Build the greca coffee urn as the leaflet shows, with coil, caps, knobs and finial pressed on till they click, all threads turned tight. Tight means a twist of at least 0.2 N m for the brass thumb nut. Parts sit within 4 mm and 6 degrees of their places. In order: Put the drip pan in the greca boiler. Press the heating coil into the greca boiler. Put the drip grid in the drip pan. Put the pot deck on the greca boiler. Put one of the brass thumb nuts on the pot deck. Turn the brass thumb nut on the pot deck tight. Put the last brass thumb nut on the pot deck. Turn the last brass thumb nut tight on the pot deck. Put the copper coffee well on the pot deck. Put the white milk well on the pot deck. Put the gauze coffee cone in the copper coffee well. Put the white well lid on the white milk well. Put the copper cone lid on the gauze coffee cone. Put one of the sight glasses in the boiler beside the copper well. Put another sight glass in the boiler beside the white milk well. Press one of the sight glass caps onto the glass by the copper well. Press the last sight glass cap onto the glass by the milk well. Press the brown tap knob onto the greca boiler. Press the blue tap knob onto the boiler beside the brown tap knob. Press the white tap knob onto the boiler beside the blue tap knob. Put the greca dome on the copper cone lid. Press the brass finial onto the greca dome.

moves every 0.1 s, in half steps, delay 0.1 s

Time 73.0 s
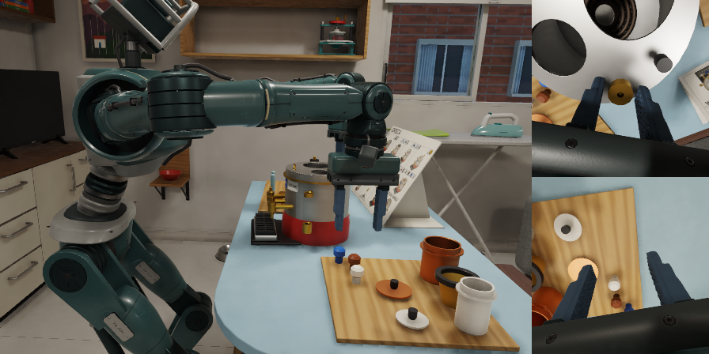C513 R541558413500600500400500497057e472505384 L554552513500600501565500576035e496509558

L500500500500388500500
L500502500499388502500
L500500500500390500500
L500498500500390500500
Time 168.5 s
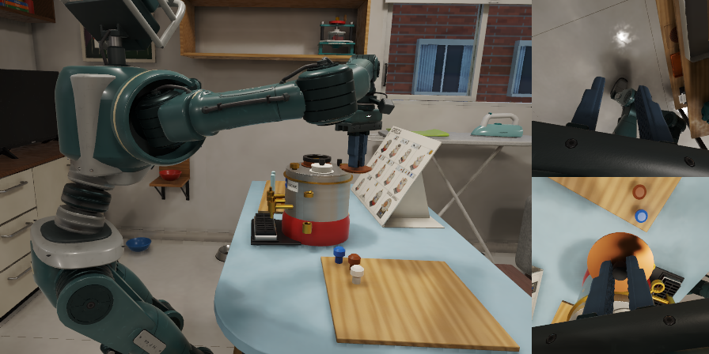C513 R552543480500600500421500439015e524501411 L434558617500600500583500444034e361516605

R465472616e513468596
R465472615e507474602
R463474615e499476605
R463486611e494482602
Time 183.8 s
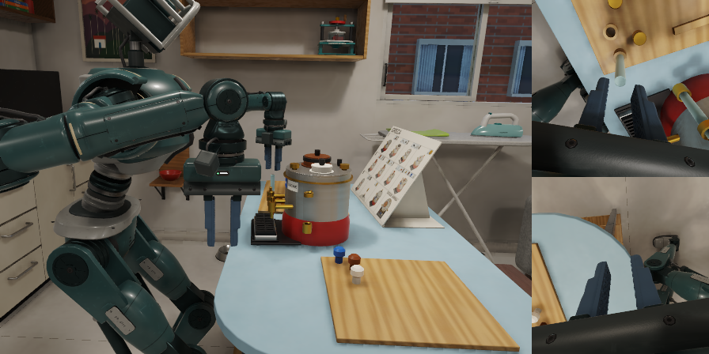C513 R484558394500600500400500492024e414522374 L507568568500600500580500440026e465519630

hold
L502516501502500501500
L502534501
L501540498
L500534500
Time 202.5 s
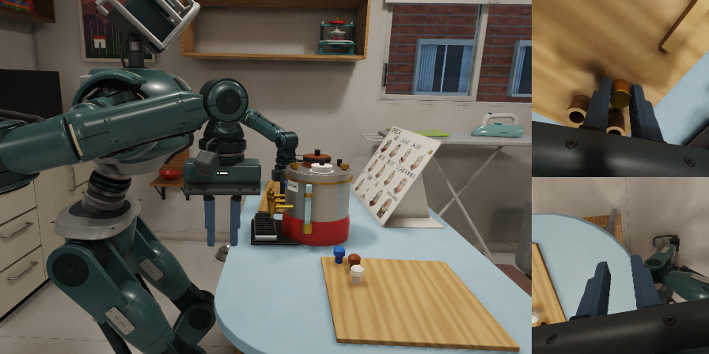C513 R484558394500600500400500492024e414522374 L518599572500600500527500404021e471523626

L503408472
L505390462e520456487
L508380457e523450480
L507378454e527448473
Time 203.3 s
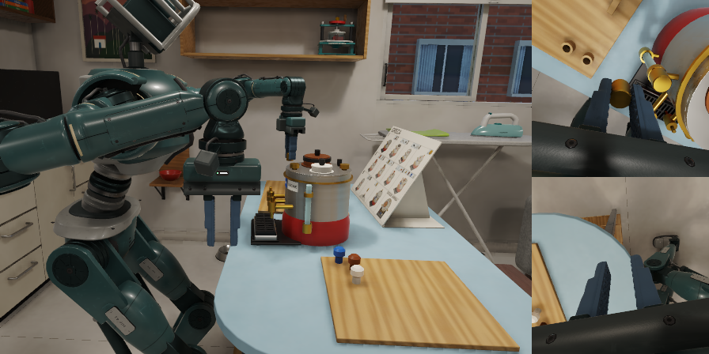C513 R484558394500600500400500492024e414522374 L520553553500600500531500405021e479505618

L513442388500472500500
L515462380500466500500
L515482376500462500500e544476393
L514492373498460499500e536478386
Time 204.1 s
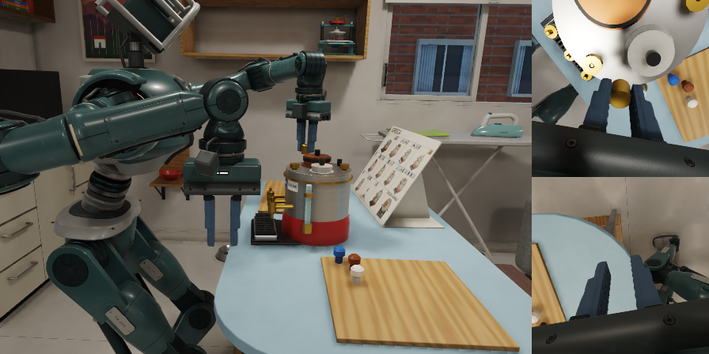C513 R484558394500600500400500492024e414522374 L527542502499600501574501433021e496494572

L509562437499486497500
L505556471
L504536491
hold
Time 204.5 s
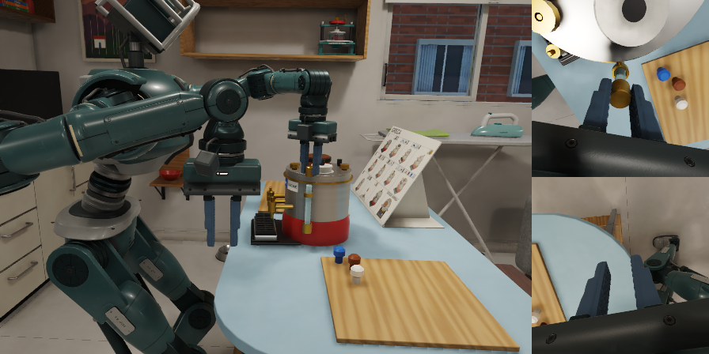C513 R484558394500600500400500492024e414522374 L528553490500600501580500440021e498499558

L500502500500500500500
hold
L499502502
L499512502
L499522502
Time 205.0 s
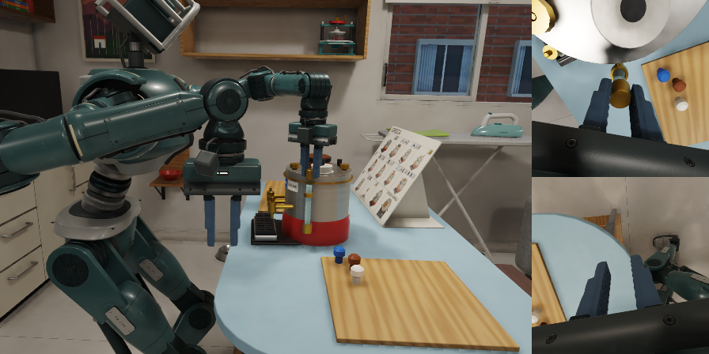C513 R484558394500600500400500492024e414522374 L528554490500600501580500440021e498500558

L499524502
L500520500
L500522500
L500524500
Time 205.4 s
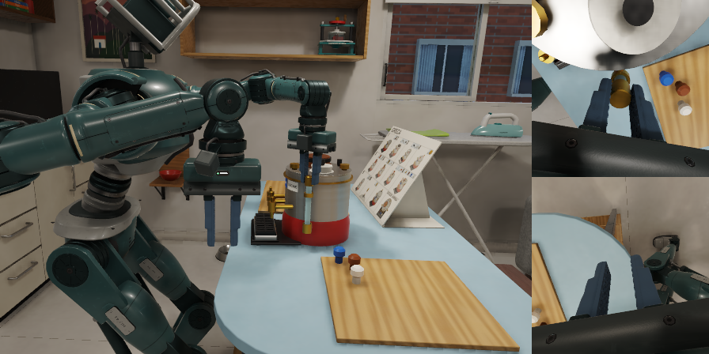C513 R484558394500600500400500492024e414522374 L528559490500600501580500440021e499503558

L500516500
hold
hold
hold
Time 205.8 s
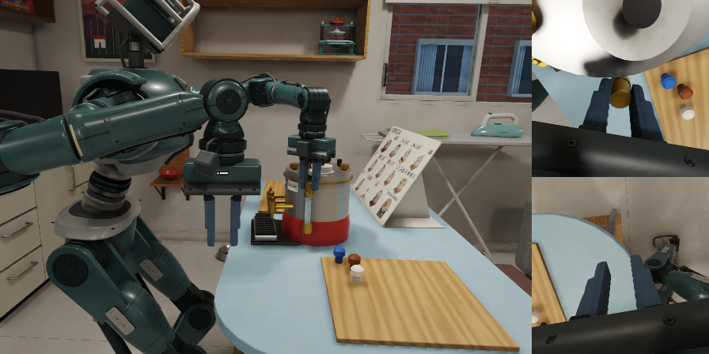C513 R484558394500600500400500492024e414522374 L528562490500600501580500440021e499505558

L500508500
L500518500
L500524500
L500532500
L499534502
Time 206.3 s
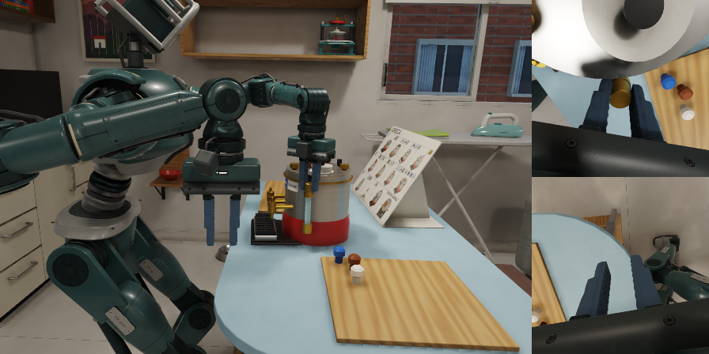C513 R484558394500600500400500492024e414522374 L528563490501600501580500440021e499505558

hold
hold
hold
L499512502e500498500
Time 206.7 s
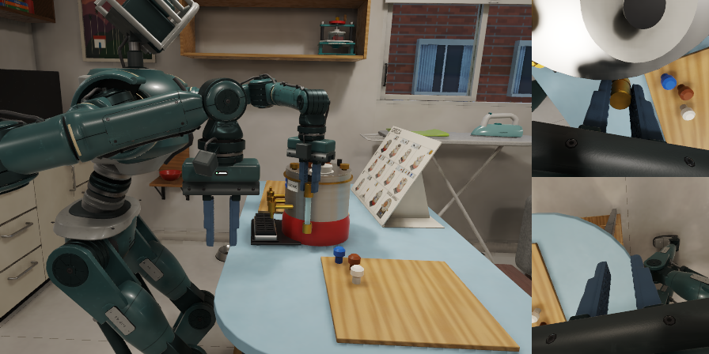C513 R483558394500600500400500492024e414522374 L528564490501600500580500440021e499506558

L499500502e498492504
L499496502e499496502
Le499498502
hold
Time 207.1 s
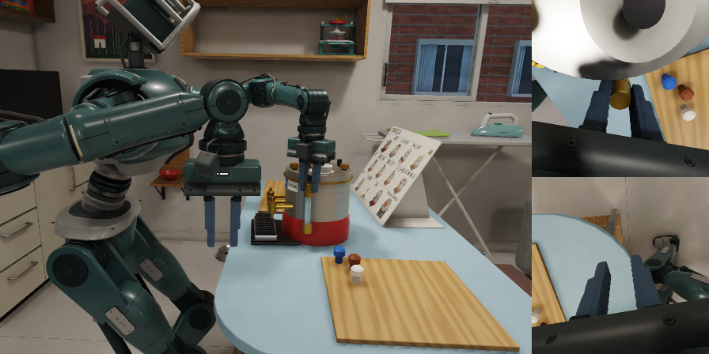C513 R484559394500600500400500492024e414522374 L528564490501600501580500440021e499505558

hold
L500500500500500500500
hold
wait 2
R519506516500500500514 L500500500500500500510
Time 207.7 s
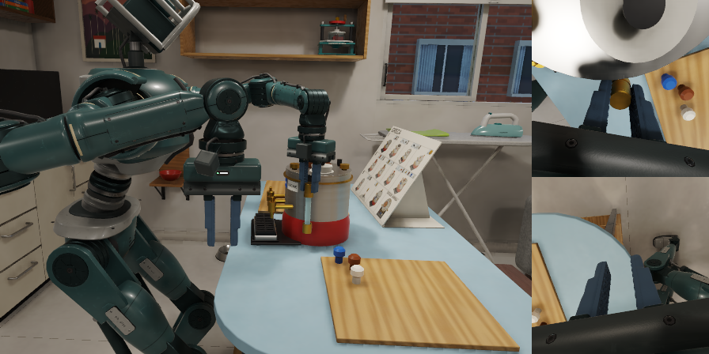C513 R484558394500600500400500492024e414522374 L528564490501600501580500440021e499505558

R539514535 L499494502
R558522554500498500500 L501472503
R572526567 L501444507
R581528576501498498500 L504416520
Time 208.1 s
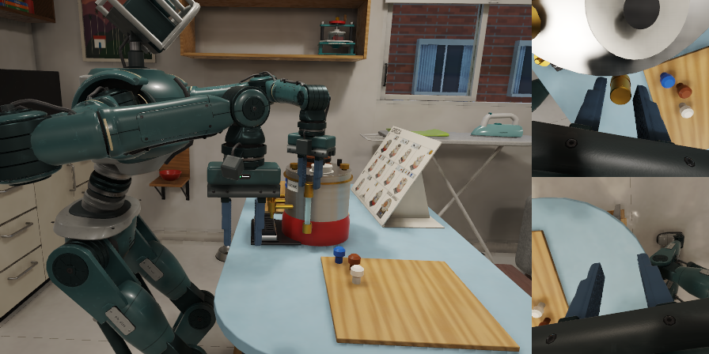C513 R493562403500600500400500491038e422518373 L528559490501600501580500440031e499504559

R582528577501498498500 L504400538
R584530578501498498500 L506408563e489450550
R584530578501498498500 L507432589
R582528577501496498500e605480541 L512464606
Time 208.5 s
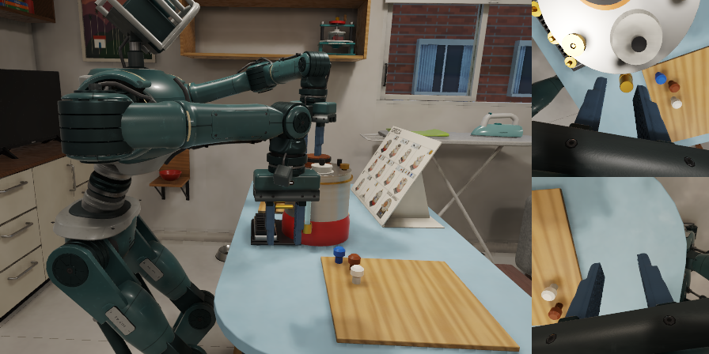C513 R509567417500600500400500490038e446512376 L529542498501600501580500440031e497494566

R582528577e602482551 L512490615
R584528578501498498500e597492557 L512508620
R582528577e594498567 L512516620
R582528577501498498500 L510518619
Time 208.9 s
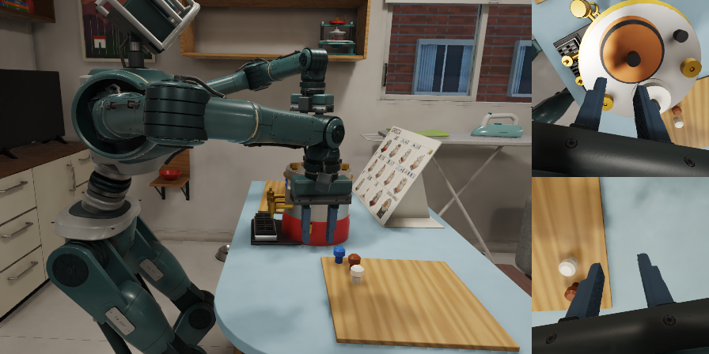C513 R529575437500600500401500488038e469509387 L531538526501600500580500440031e494493587

R582528574501498498500 L510518619
R582530574501498498500 L512518620e461516579
R575530569501498498500 L513518618e458514571
R553534546 L511518617e455518567
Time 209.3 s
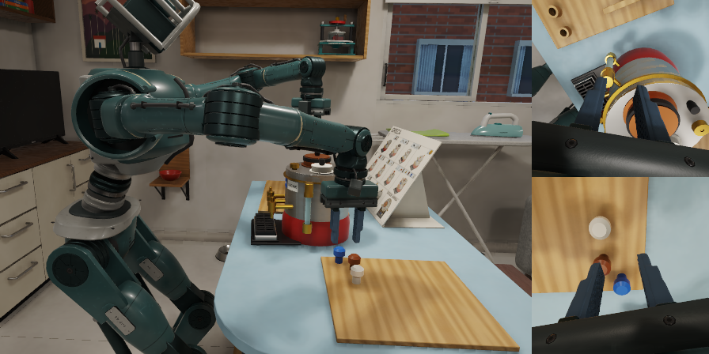C513 R546581453499600501401500487038e487511404 L534542552500600500580500440031e486497606

R529536523 L510520619e457520559
R511524505 L510518619e459516551
L510518619e460514545
L512520620
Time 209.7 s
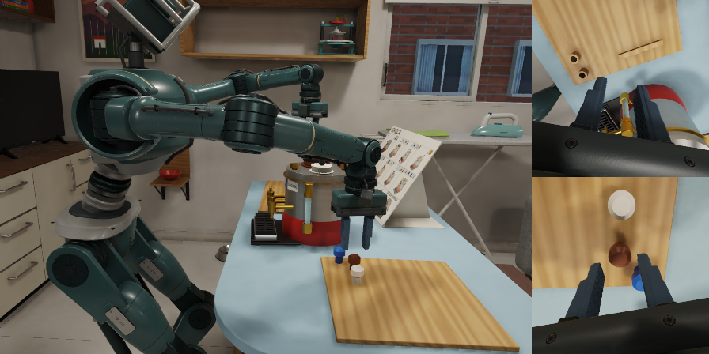C513 R552587458500600501401500487038e493515413 L536546578500600500580500440031e476501619

L513522618
L511528613
R500500500 L508534605
L506542572
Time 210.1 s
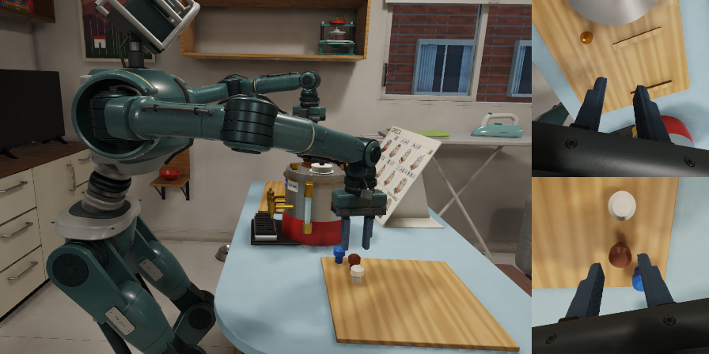C513 R552587458500600501401500487038e493515413 L538552603500600500580500440031e469505627

L505542540
L502526514
L500508504
hold
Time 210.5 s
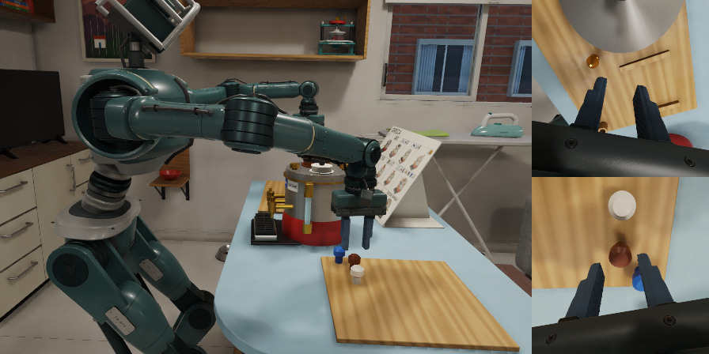C513 R552587458500600501401500487038e493515413 L539558611500600500580500440031e466509629

hold
R500520500
R500540500
R500548500 L501500498
R503540499
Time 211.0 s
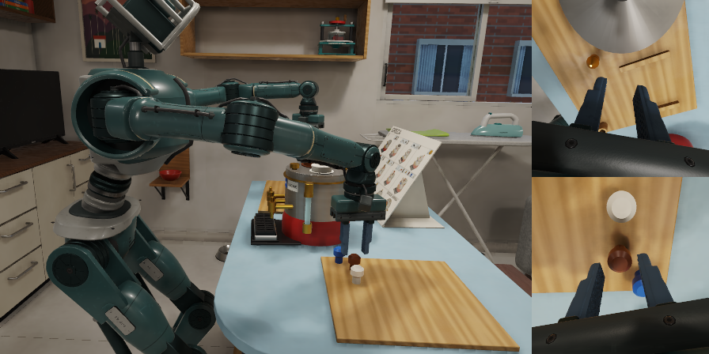C513 R551591458500600501401500487038e493517414 L539558611500600500580500440031e466509629

R500524500
hold
hold
hold
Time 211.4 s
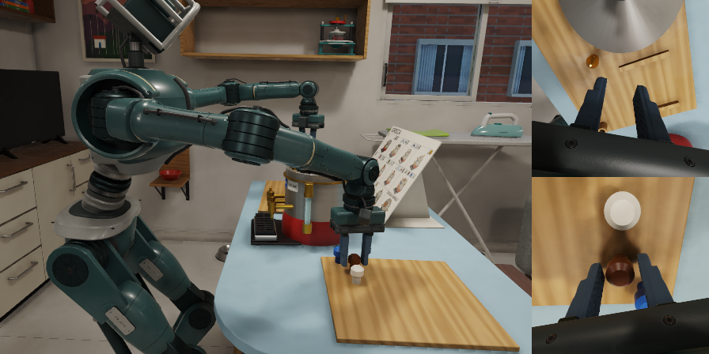C513 R552597458500600501401500487038e494520415 L539558611500600500580500440031e467509629

R501498498502498501479
hold
R500500500500500500500
hold
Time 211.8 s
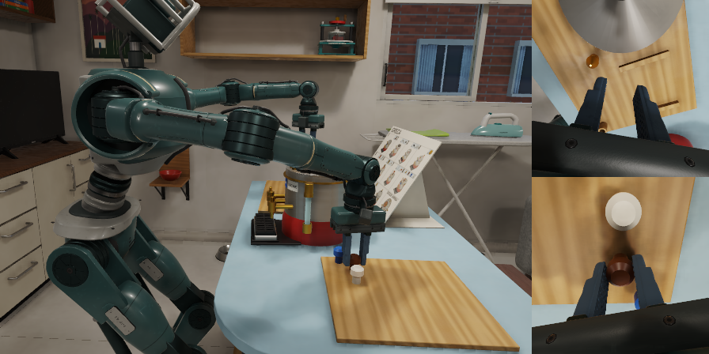C513 R552597458500600502401500486027e494520414 L539558611500600500580500440031e467509629

hold
hold
R497476505
R494448513
R488418521
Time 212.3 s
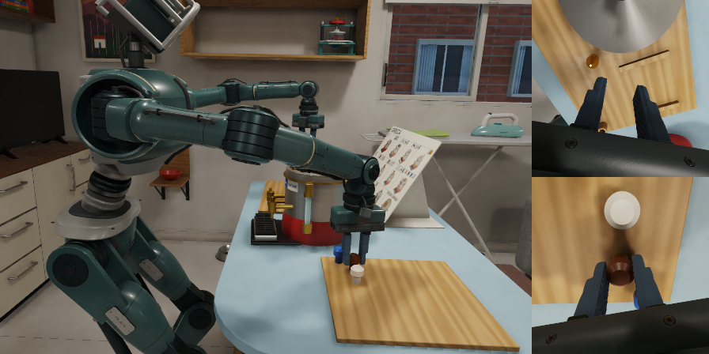C513 R551596458500600501401500486026e493519414 L539558611500600500580500440031e467509629

R482398527
R479390534
R476390539e496442504
R470396547
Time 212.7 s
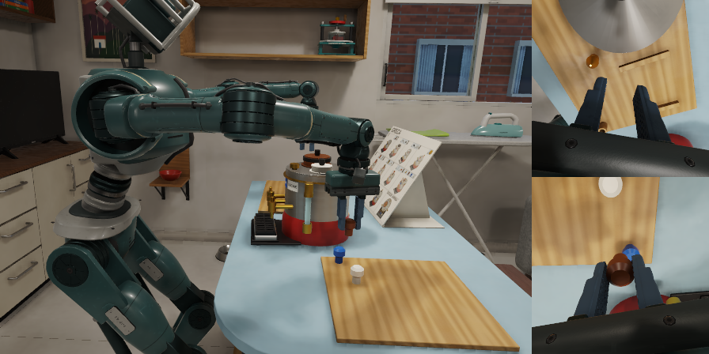C513 R548574464500600501401501486026e492509413 L539558611500600500580500440031e467509629

R463402557500496500500
R455420567500494500500
R449434580500492500500
R442450590499490502500
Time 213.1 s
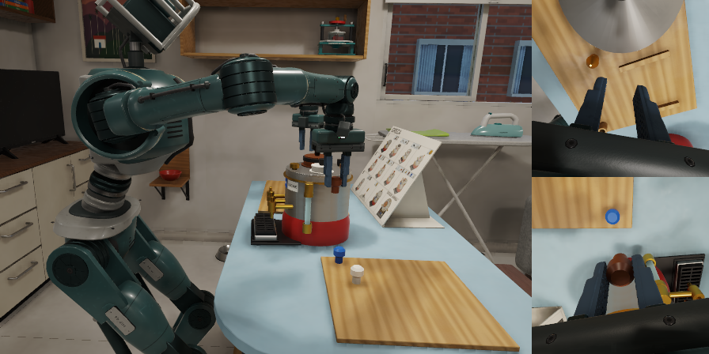C513 R540553476501600501401501484026e492498416 L539558611500600500580500440031e467509629

R439462595501488503500
R438472599502488501500e513474555
R437478600500488500500e511472563
R435484599500488500500 Le500494500
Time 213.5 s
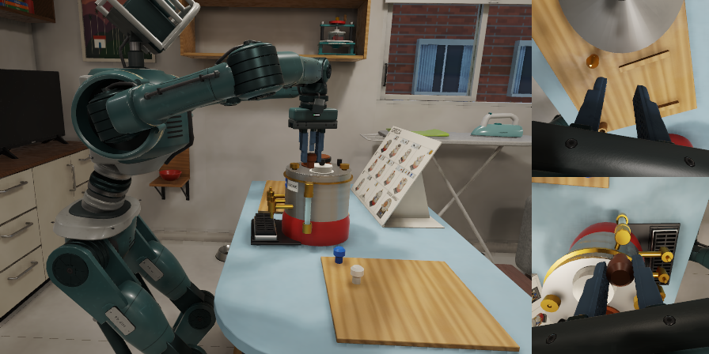C513 R526544496500600501403500475026e495492427 L539558611500600500580500440031e467509629

R435494599502488501500
R438516594502488501500
R443540588500488500500
R457568568500490500500
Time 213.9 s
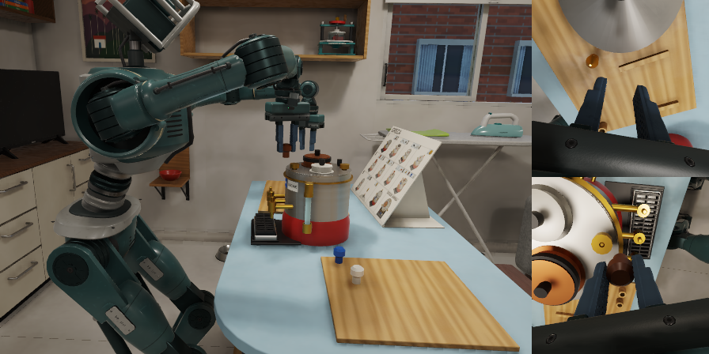C513 R512544517499600501406500467026e498489443 L539558611500600500580500440031e466508629

R471588546502494501500
R482580527502496501500
R490558515
R495530506
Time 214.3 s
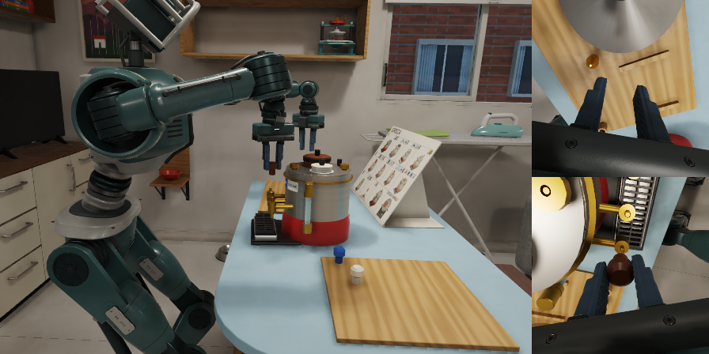C513 R505560528499600500408499462026e500496453 L539558611500600500580500440031e466508629

hold
hold
hold
R500512500500498500500
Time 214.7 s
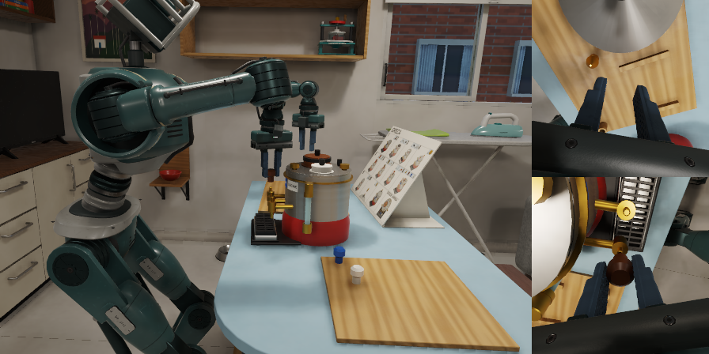C513 R504564529499600501408500461026e501498454 L539558611500600500580500440031e466508629

R501524498
R501524498
R502516501
R500514500
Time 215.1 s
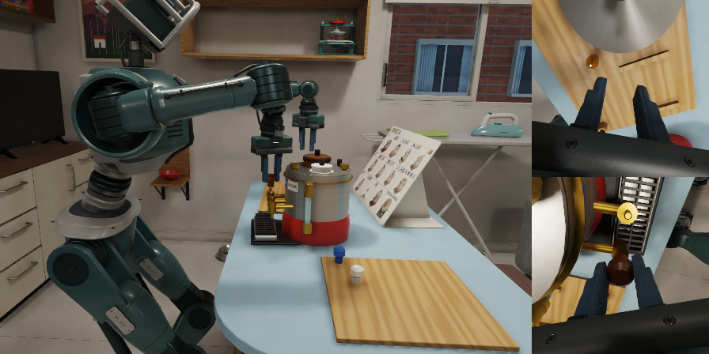C513 R504568529499600501408499461026e501500454 L539558611500600500580500440031e466508629

R500516500
hold
R500504500
hold
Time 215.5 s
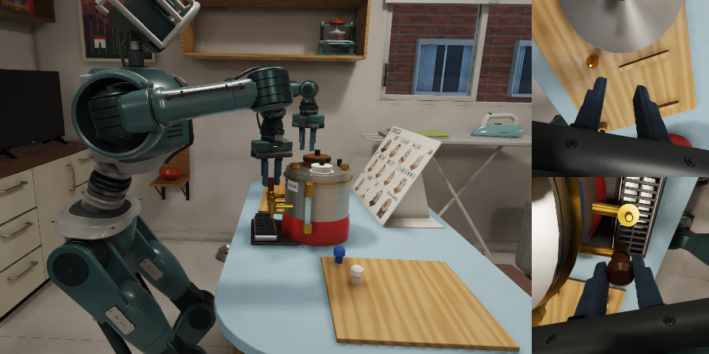C513 R504570529499600501408500461026e501502455 L539558611500600500580500440031e466508629

hold
R500510500
R500520500
R500524500
R500534500
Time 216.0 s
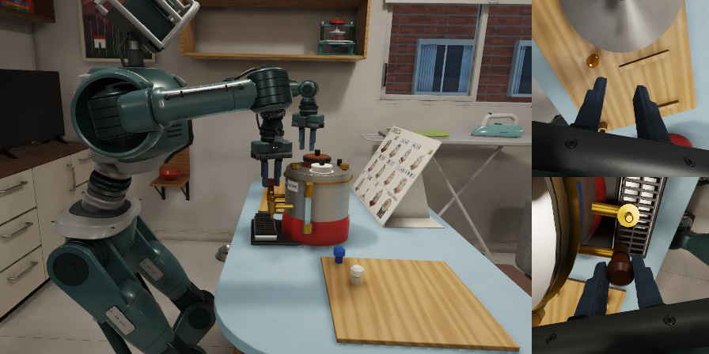C513 R504571529500600501408500461026e501502455 L539558610500600500580500440031e466508629

hold
R500534500
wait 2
R500524500
R500514500
R500506500
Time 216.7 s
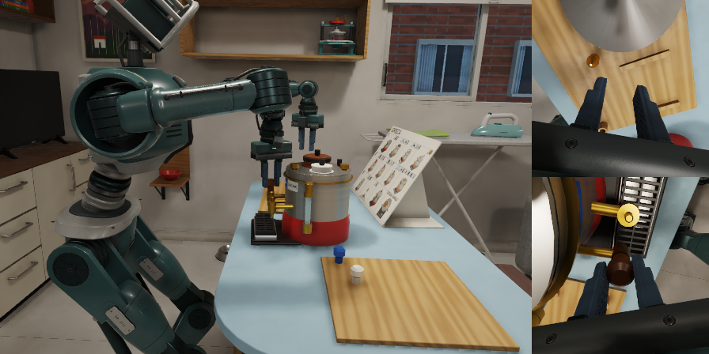C513 R504571529500600501408500461026e501502455 L539558610500600500580500440031e466508629

R500498500
R500496500
hold
hold
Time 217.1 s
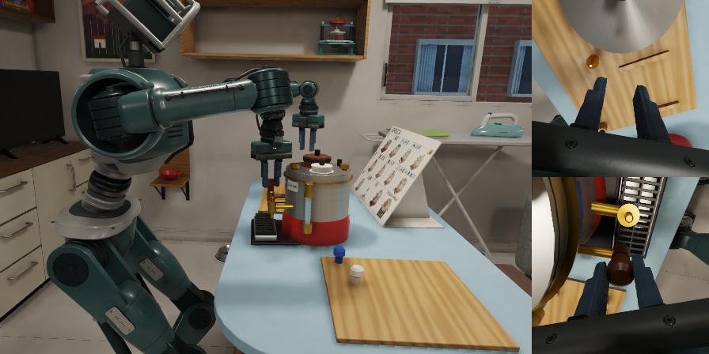C513 R504571529500600501408500461026e501502454 L539558611500600500580500440031e466508629

R500500500500500500500
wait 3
R500500500500500500510
R500500500500500500508
hold
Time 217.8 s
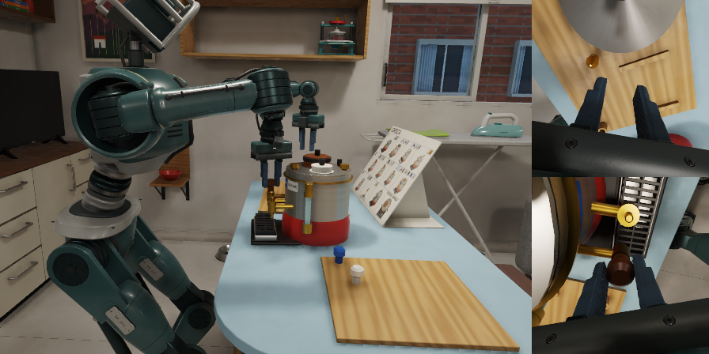C513 R504571529500600501408500461032e501502454 L539558611500600500580500440031e466508629

hold
R500490500
R500464500
R502432496
